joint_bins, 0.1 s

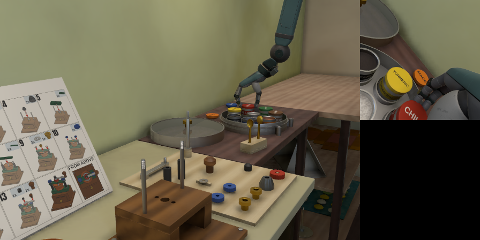R joints -6 61 108 -26 0, 586 75 928, 0 0 -100, 99 11 0, 44, tips 15 16 124, 24 75 125, 5 75 124. Torso joints 864. Base. Camera 160 1484 1250, 45 -86 -26, -89 -46 -1

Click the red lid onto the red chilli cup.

128 130 127 127 128 80 126 112 134 129 136 130 128 135 131 128 128 128 128
